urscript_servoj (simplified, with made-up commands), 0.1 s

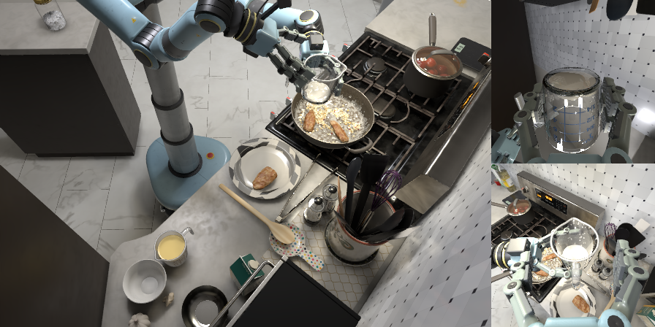R joints 46 -11 91 22 -87 154, 671 -43 503, 65 55 -53, 65 -76 0, 104. L joints 37 -11 68 66 -47 -69, 708 -25 424, 65 -76 -1, 76 65 1, 78. Torso joints 747. Camera 965 -594 1036, -35 41 -85, 76 65 0
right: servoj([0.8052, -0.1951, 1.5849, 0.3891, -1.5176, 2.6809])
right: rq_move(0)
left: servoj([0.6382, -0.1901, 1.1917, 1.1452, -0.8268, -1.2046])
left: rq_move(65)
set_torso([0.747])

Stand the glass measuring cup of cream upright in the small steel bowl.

right: servoj([0.8045, -0.1953, 1.5870, 0.3887, -1.5187, 2.6811])
left: servoj([0.6367, -0.1900, 1.1947, 1.1454, -0.8269, -1.2022])
left: rq_move(88)
